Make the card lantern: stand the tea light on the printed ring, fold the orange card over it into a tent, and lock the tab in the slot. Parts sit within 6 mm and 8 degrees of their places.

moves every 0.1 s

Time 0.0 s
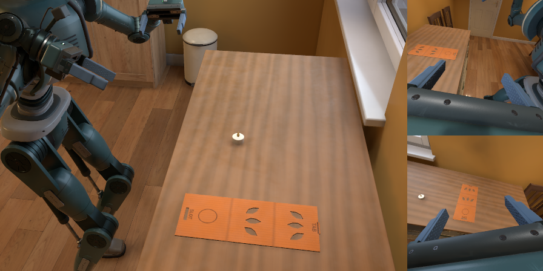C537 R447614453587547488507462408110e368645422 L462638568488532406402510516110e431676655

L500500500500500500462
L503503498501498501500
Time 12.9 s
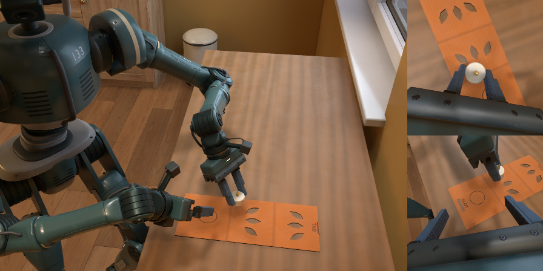C537 R486692433547564561586484451110e390673399 L517701447536587467431501428036e504670542

B517482456
B513486467
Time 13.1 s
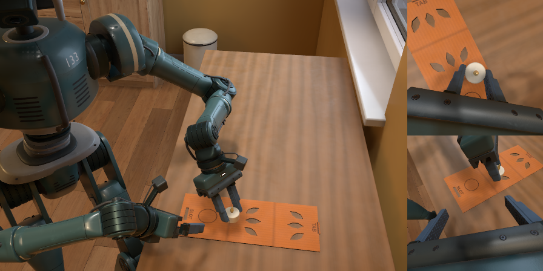C537 R481692422550564558583484446110e382673393 L513701435534587465427501432036e506670529

B509491478
B504496489
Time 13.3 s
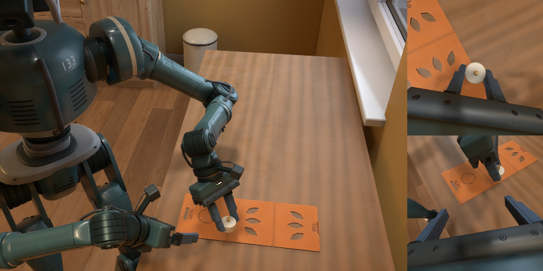C537 R479692417552564557581484444110e378673391 L511701429533587464425501434036e507670522

hold
hold
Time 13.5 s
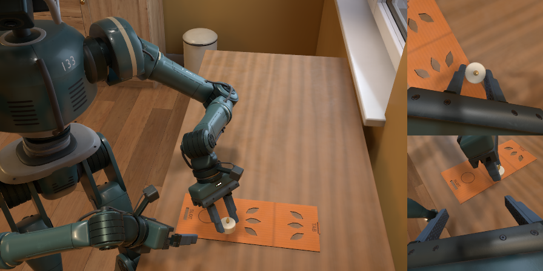C537 R479692417552564556581484443110e378673391 L511701429533587464425501434036e507670521

hold
hold
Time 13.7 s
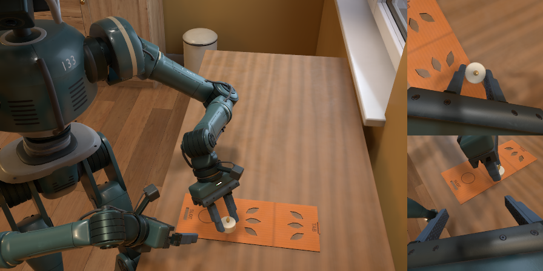C537 R479692418552564556581484444110e378673391 L511701429533587463425501434036e507670521

R501501501500499500500 L496502506
R503501503500498500500 L491505514
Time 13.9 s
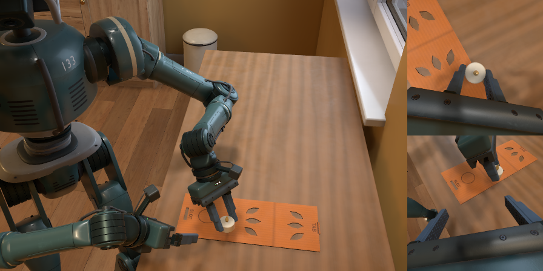C537 R479692418551564557582484444110e378673391 L510701431533587463425501434036e507670522

R504501505500497500500 L486508523
R505502506500497500500 L482510529
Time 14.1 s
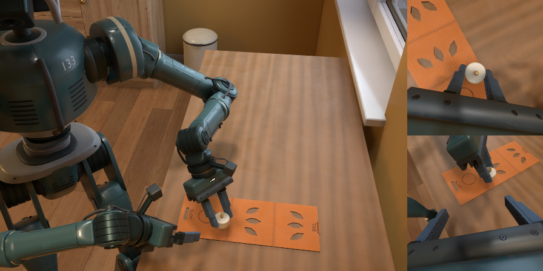C537 R480692419550564558583484446110e380672391 L507703436533587463425501434036e507669526

R506503507500497500500 L480511532
R506503508500496500500 L481512531
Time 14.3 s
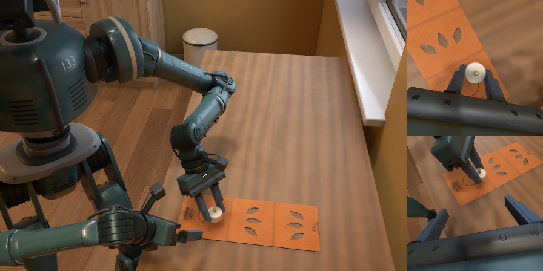C537 R481693421549564559584484448110e381672392 L502706443533587463425501434036e506668533

R506502506500496500500 L486513523
R505502505500497500500 L491514514
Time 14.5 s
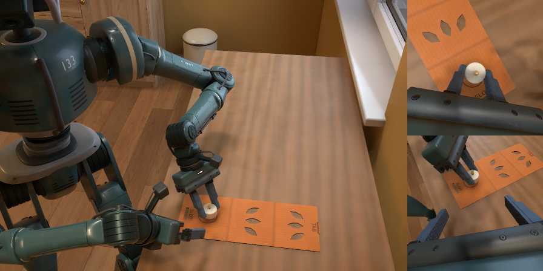C537 R483693422547564561585484451110e383672393 L500708447533587463425501434036e505666538

R504501504500498500500 L496513506
R502501503500498500500 L499510502
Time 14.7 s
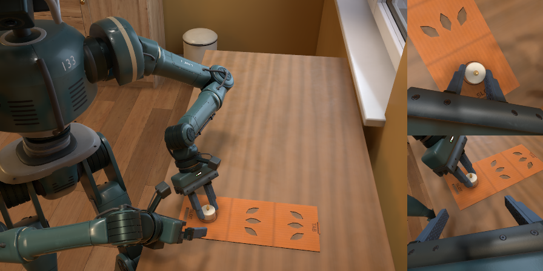C537 R483694423546564561586484452110e385671393 L499711448533587463425501434036e505667539

hold
hold
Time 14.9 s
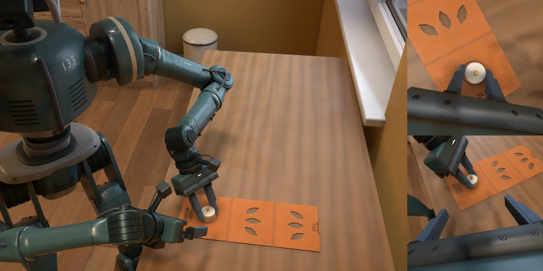C537 R483694423546564562587484453110e385671394 L499712448533587463425501434036e504667540

hold
R501500500500500500460 L500500500500500500516
R501500500500500500460
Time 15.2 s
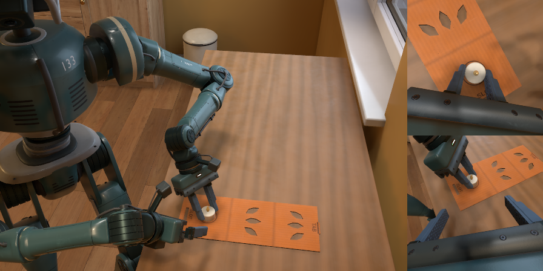C537 R483694423546564562587484453110e385671394 L499712448533587463425501434037e504667540

R500500500500500500460
R499500499500500500460
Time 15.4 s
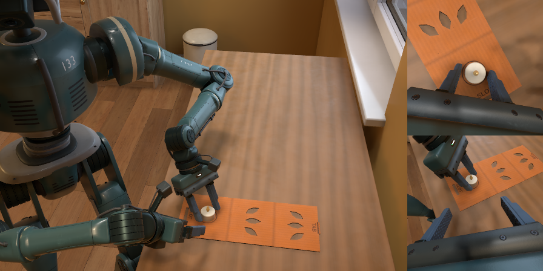C537 R484694423546564562587484453092e386671394 L499712448533587463425501434052e504667540

R500501499500500500460
R500500500500500500460
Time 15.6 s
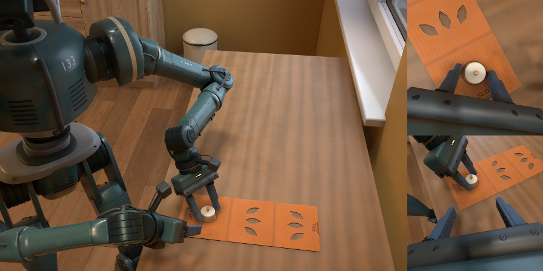C537 R483694423546564562587484453074e385671394 L499712448533587463425501434052e504667540

R500500501500500500460
R500500500500500500460
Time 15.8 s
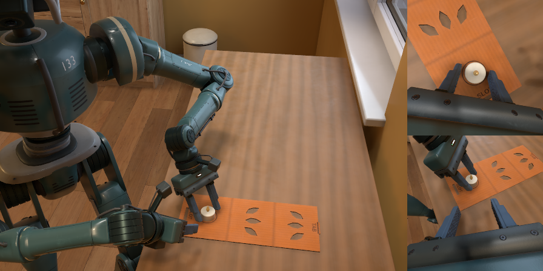C537 R483694423546564562587484453056e385671394 L499712448533587463425501434052e504667540

R500500500500500500460
R500500500500500500462
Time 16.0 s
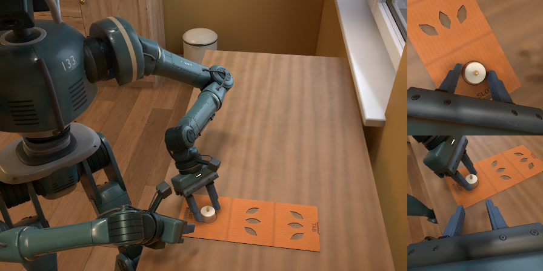C537 R483694423546564562587484453038e385671394 L499712448533587463425501434052e504667540

hold
hold
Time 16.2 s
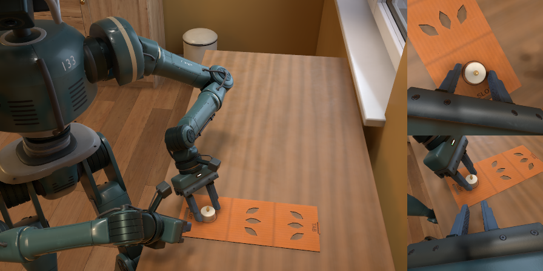C537 R483694423546564562587484453020e385671394 L499712448533587463425501434052e504667540

hold
hold
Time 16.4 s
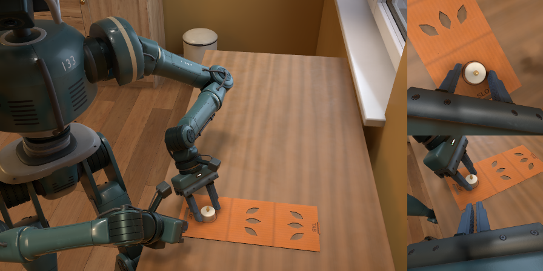C537 R483694423546564562587484453007e385671394 L499712448533587463425501434052e504667540

hold
hold
L500495500
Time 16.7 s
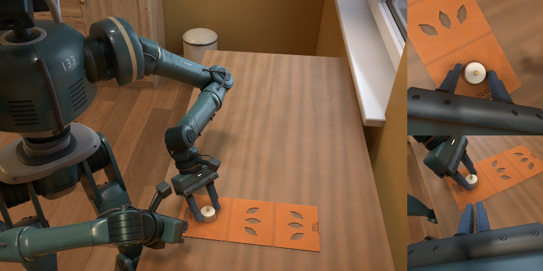C537 R483694423546564562587484453007e385671394 L499712448533587463425501434052e504667540

L500485500
R501501501 L504472499501501500500
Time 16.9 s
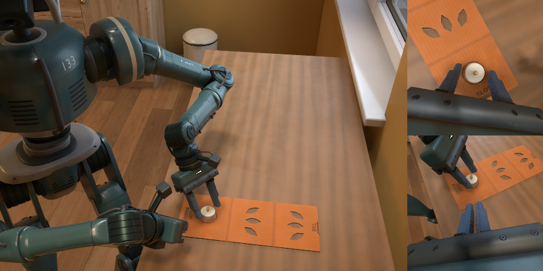C537 R483694423546564562587484453007e385671394 L499708448532587463425501434052e505666539

R502502502499499500500 L511463498502503500500
R504503503499498499500 L524468496505507499500
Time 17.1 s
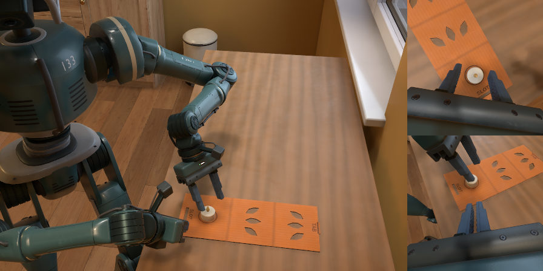C537 R484694423545564562587483454007e386671394 L502699448532588464423502437052e507663538

R505505504500497498500 L539485494508512499500
R506507506500496498500 L549499492510515498500
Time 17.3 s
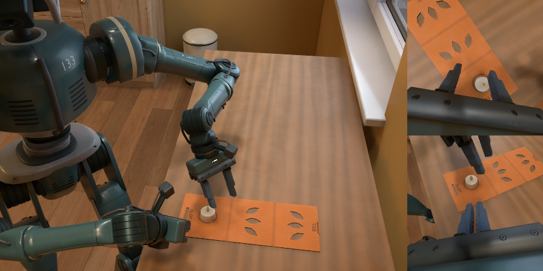C537 R485696424545564563588482455007e387671395 L511697446529590467417507445052e509660537

R508508507500495498500 L552503492511516498500
R510508508499494497500 L552503492511517498500
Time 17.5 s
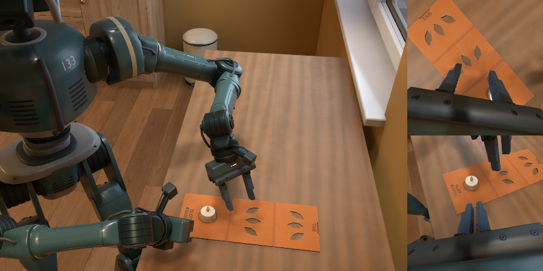C537 R487697426543563564589480459007e389671396 L522698444527592472411512456052e511658535

R510510508499493497500 L552503492511517498500
R511511509499493497500 L552503493510516498500
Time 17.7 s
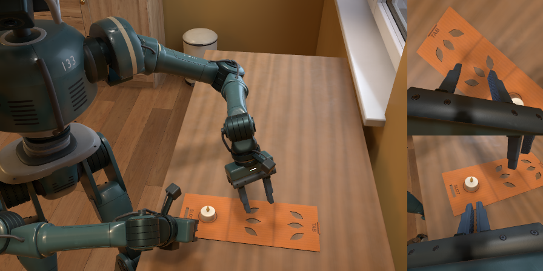C537 R489700428542562566591478464007e392671398 L533699443525594476407516468052e512657531

R511511510499493497500 L552503493510516498500
R511511510499493496500 L553502493511516497500
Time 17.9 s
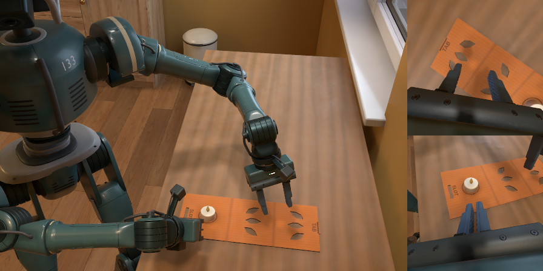C537 R492702430540562568592475469007e395670401 L545699441523595480404519480052e513657526

R511510509500493496500 L552503492511517497500
R511510508500493497500 L552503492511517497500
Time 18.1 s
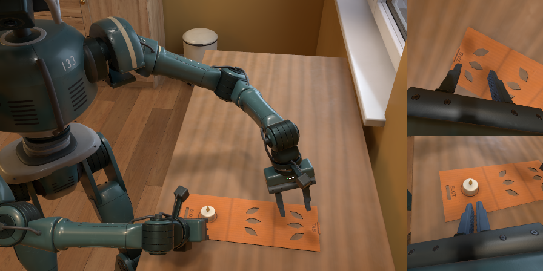C537 R494704432538561570592473473007e399669403 L556700440523596485403522494052e514656519

R510509507499494498500 L553503493511516497500
R508507506499496498500 L550506493510515497500
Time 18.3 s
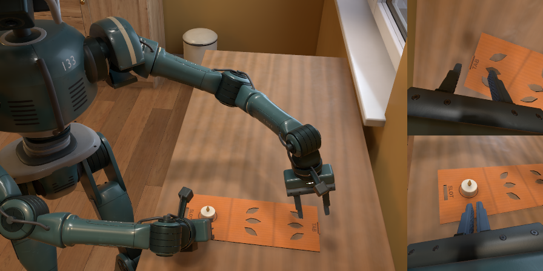C537 R496706434536561571593471478007e402668406 L567701438523597490403523507052e515654510

R505505504499497498500 L544512494509514498500
R504504503500497498500 L535517495508512498500
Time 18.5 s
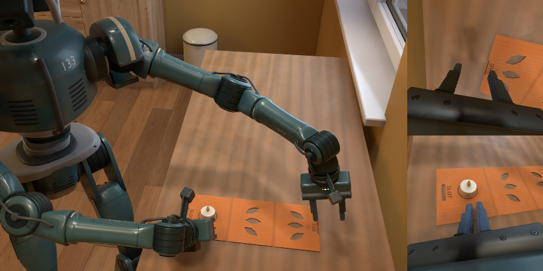C537 R497707434535561571593470480007e404667408 L575704437522597494404523518052e515652500

R503504503500497499500 L524519497506508498500
R503503502 L514517499503504498500
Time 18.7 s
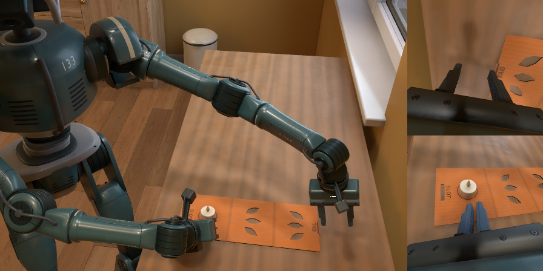C537 R498708435534560572593469481007e406666409 L579708436523597496405523523052e513650492

L506510500501502498500
hold
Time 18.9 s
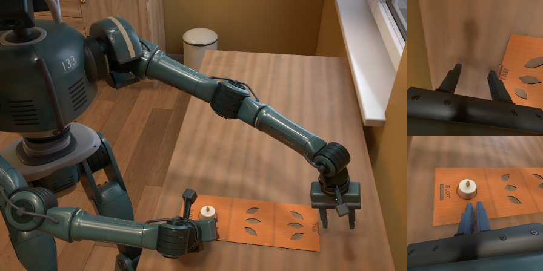C537 R498708435534560572593469482007e407665410 L580709436524597496406524524052e512650489

hold
R500500500
hold
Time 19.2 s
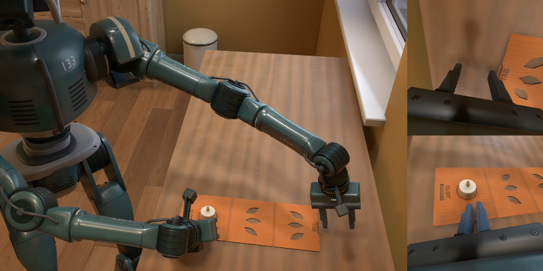C537 R498708435534560572593469481007e407665410 L580709436524597496406524524052e512650490

hold
R499505501 L499503501
R499512501 L499507501500499500500
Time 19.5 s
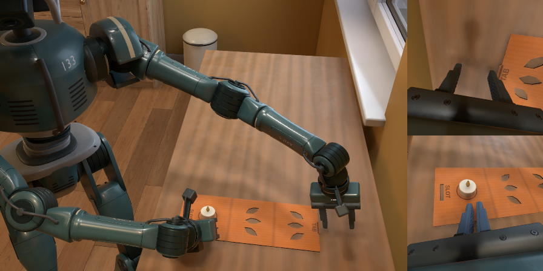C537 R498709435534560572593469481007e406666410 L580710437524597496406524524052e512650490

R499514501 L498508501
R500512501 L497507500
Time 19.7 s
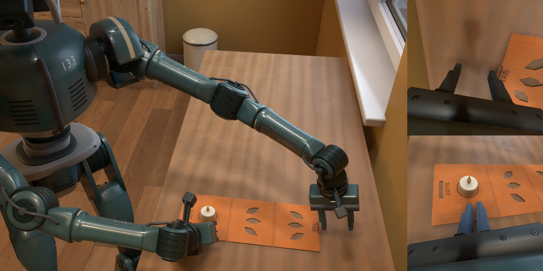C537 R498712436534560572593469481007e407666411 L580711437524597497406524523052e512651490

R500509500 L497504501
R500510499 L497502501
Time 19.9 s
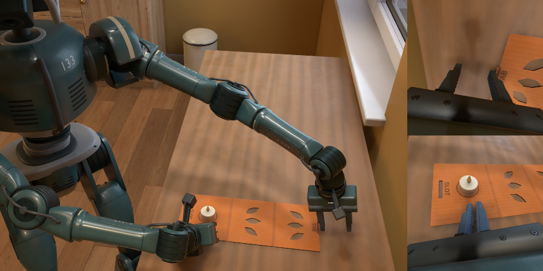C537 R498712436535559572593468481007e407666412 L579712437524597497406525523052e512652491

R500510498 L497502501
R500510499499501501500 L497501500
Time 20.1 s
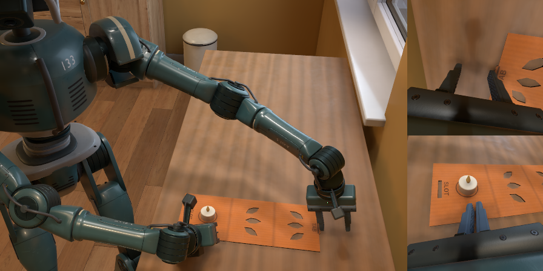C537 R498712436535559573593468481006e408665412 L579712437525597496406525523051e512652492

R500510499 L497500500500501501500
L497498500499501502500
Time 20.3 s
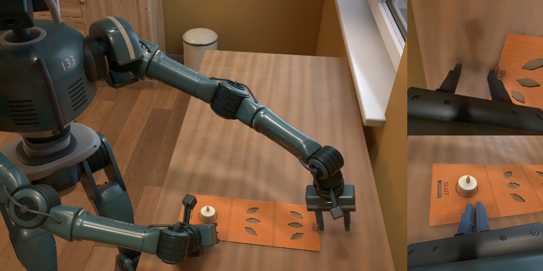C537 R498712436535559573593468481007e408665412 L578712437525597496406525523051e513653493

L497496500494502503500
L497495499490503504500
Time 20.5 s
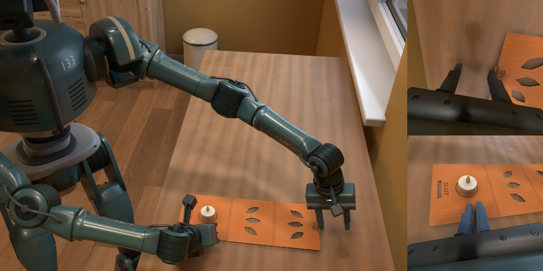C537 R498712436535559573593468481007e408665412 L578711437524597493406525523051e513653495

L497494499486504505500
L497492498483505506500
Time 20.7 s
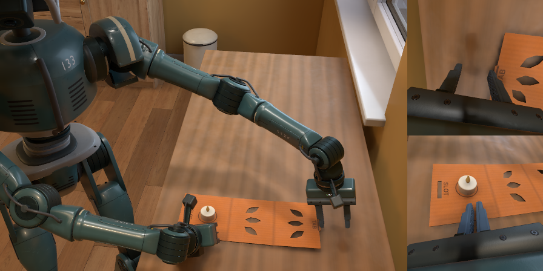C537 R498712436535559573593468481007e408665412 L578709437522596483406525523051e514654501

L497490498482505506500
L496489498482505506500
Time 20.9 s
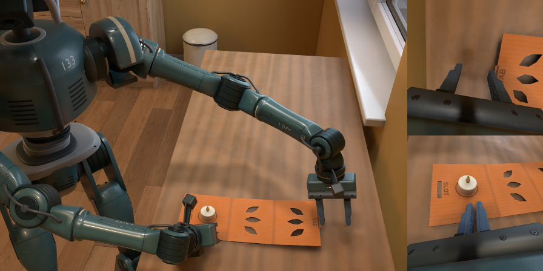C537 R498712436535559573593469481007e408665412 L578707437518594470406525523051e515655506

L495489498482506506500
L494488498482506506500
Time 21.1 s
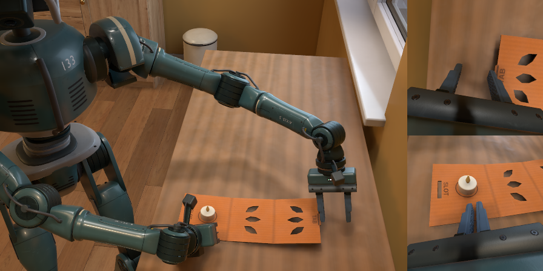C537 R498712436535559573593469481007e408665412 L578704437514589457406526523051e515655511

L494487498482504506500
L493487499483501506500
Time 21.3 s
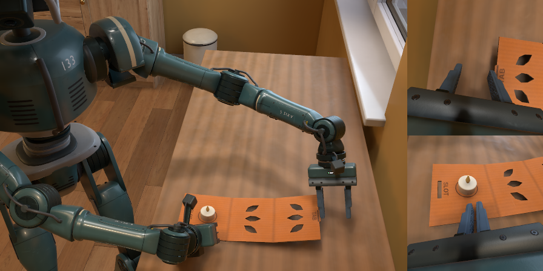C537 R498712436535559573593469481007e408665412 L577701437510583446406526522051e514657515

L493486501486496504500
L493484503491490503500
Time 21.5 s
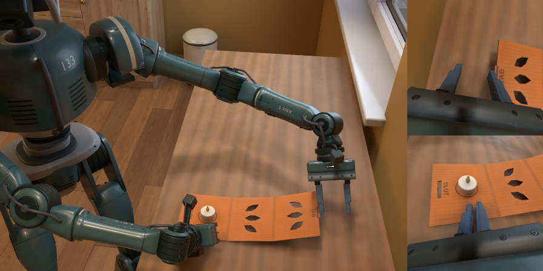C537 R498712436535559573593469481007e408665412 L576698438510577437405525517051e514658520

L492482503495488501500
L490481503498489500500
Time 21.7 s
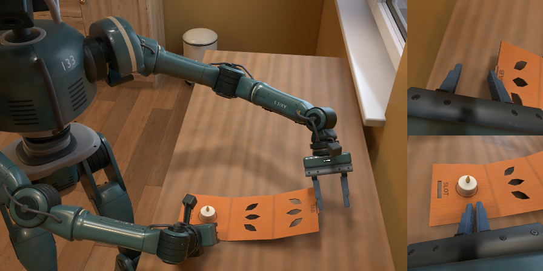C537 R498712436535559573593468481007e408665412 L575694439516575435404526507051e513657526

L487479502503493500500
L485478501509496501500
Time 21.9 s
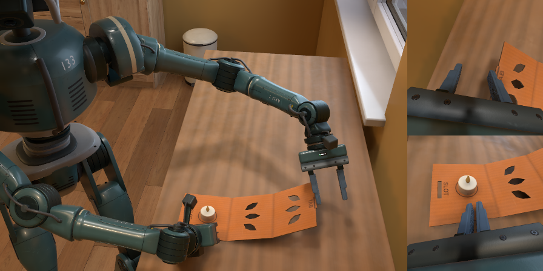C537 R498712436535559573593468481007e408665412 L573689440520575437404527501051e513655531

L480477501512497501500
L477476502513497501500
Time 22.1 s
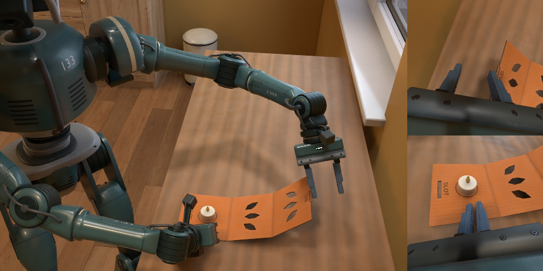C537 R498712436535559573593468481007e408665412 L569684440521580444404526501051e514652531

L483483502509498501500
L493493500504499501500
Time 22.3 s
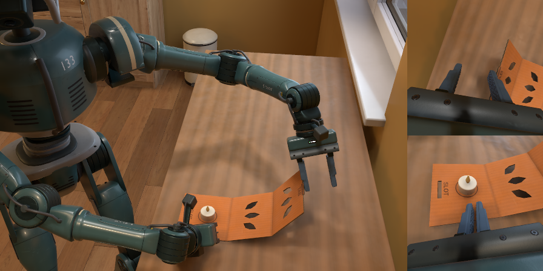C537 R498712436535559573593468481007e408665412 L565679441522584451404526501052e515650530

hold
hold
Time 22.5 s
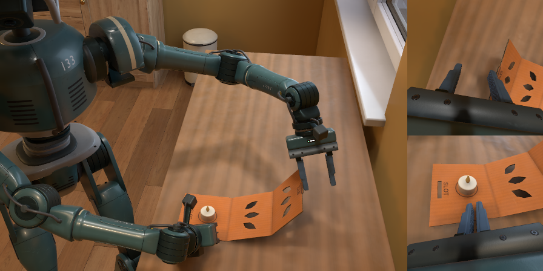C537 R498712436535559573593468481007e408665412 L565679441522585451403526501052e515649530

L494490503503499500540
L488479506506497500540
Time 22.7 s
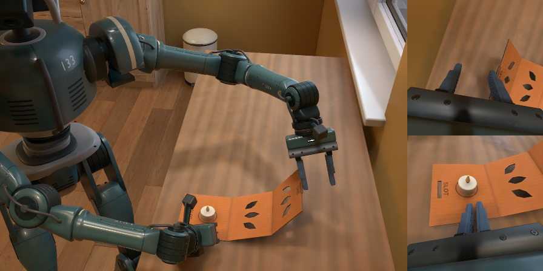C537 R498712436535559573593469481007e408665412 L564678441522585453403526501056e515649530

L479474508507497500540e502493501
L471478507507498500540
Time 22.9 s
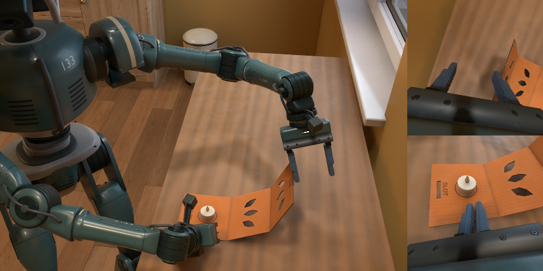C537 R499712436535559573593468481006e408665412 L560672443524587458403526500074e516647530

L464482506507498500534
L460486506507498501500
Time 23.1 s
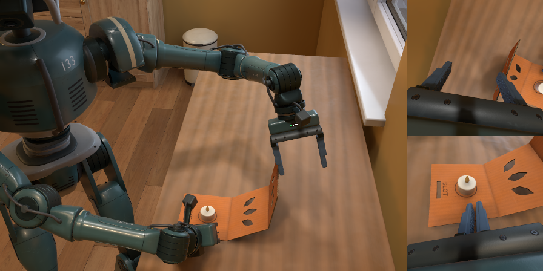C537 R498712436535559573593468481006e408666412 L552668444525589462404527500091e516646531

L456492506506499501500
L455498506505500501500
